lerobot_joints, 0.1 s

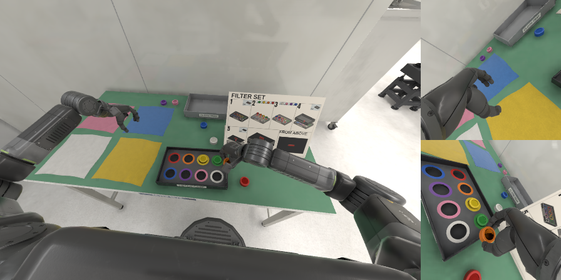R joints 46 36 -71 120 32 -70 40, 383 -37 79, 0 -1 -100, 80 60 -1, 36, tips 15 20 124, 24 71 125, 7 71 125, -10 42 56, -22 42 51. L joints 30 66 -26 94 67 -60 5, 494 433 150, 0 -1 -100, -99 17 0, 58, tips 15 -10 125, 24 -83 125, 7 -84 125, -10 -40 66, -21 -39 59. Torso joints 367. Base. Head 6 52. Camera 68 10 632, 61 6 -79, 10 -99 0
{"right_j1.pos": 46.1, "right_j2.pos": 35.7, "right_j3.pos": -70.7, "right_j4.pos": 119.6, "right_j5.pos": 31.9, "right_j6.pos": -69.9, "right_j7.pos": 40.4, "right_grip.pos": 37, "right_thumb_x.pos": 15.5, "right_thumb_y.pos": 20.1, "right_thumb_z.pos": 124.2, "right_index_x.pos": 24.0, "right_index_y.pos": 70.6, "right_index_z.pos": 125.2, "right_middle_x.pos": 6.6, "right_middle_y.pos": 70.6, "right_middle_z.pos": 125.3, "right_ring_x.pos": -10.0, "right_ring_y.pos": 42.4, "right_ring_z.pos": 56.0, "right_little_x.pos": -21.8, "right_little_y.pos": 41.7, "right_little_z.pos": 51.4, "left_j1.pos": 30.1, "left_j2.pos": 66.1, "left_j3.pos": -26.0, "left_j4.pos": 93.8, "left_j5.pos": 67.1, "left_j6.pos": -60.3, "left_j7.pos": 4.9, "left_grip.pos": 60, "left_thumb_x.pos": 14.5, "left_thumb_y.pos": -10.3, "left_thumb_z.pos": 124.5, "left_index_x.pos": 23.7, "left_index_y.pos": -83.1, "left_index_z.pos": 125.5, "left_middle_x.pos": 6.6, "left_middle_y.pos": -83.5, "left_middle_z.pos": 125.1, "left_ring_x.pos": -10.1, "left_ring_y.pos": -40.3, "left_ring_z.pos": 65.8, "left_little_x.pos": -21.1, "left_little_y.pos": -39.3, "left_little_z.pos": 59.2, "t1.pos": 367.5, "forward.pos": 0.0, "left.pos": 0.0, "turn_left.pos": 0.0, "pan.pos": 6.0, "tilt.pos": 51.9}

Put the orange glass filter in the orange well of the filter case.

{"right_j1.pos": 47.8, "right_j2.pos": 27.8, "right_j3.pos": -71.9, "right_j4.pos": 114.3, "right_j5.pos": 31.7, "right_j6.pos": -70.9, "right_j7.pos": 38.9, "right_grip.pos": 21, "right_thumb_x.pos": 16.9, "right_thumb_y.pos": 35.1, "right_thumb_z.pos": 121.2, "right_index_x.pos": 23.0, "right_index_y.pos": 63.1, "right_index_z.pos": 123.4, "right_middle_x.pos": 6.4, "right_middle_y.pos": 63.1, "right_middle_z.pos": 123.2, "right_ring_x.pos": -10.2, "right_ring_y.pos": 42.6, "right_ring_z.pos": 55.7, "right_little_x.pos": -21.2, "right_little_y.pos": 40.8, "right_little_z.pos": 52.1, "left_j1.pos": 30.1, "left_j2.pos": 66.1, "left_j3.pos": -26.0, "left_j4.pos": 93.9, "left_j5.pos": 67.1, "left_j6.pos": -60.3, "left_j7.pos": 4.9, "left_grip.pos": 61, "left_thumb_x.pos": 14.7, "left_thumb_y.pos": -10.0, "left_thumb_z.pos": 124.5, "left_index_x.pos": 23.6, "left_index_y.pos": -83.0, "left_index_z.pos": 125.5, "left_middle_x.pos": 6.6, "left_middle_y.pos": -83.3, "left_middle_z.pos": 125.1, "left_ring_x.pos": -10.1, "left_ring_y.pos": -40.5, "left_ring_z.pos": 65.8, "left_little_x.pos": -21.3, "left_little_y.pos": -39.4, "left_little_z.pos": 58.5, "t1.pos": 367.5, "forward.pos": 0.0, "left.pos": 0.1, "turn_left.pos": 0.0, "pan.pos": 6.2, "tilt.pos": 51.9}
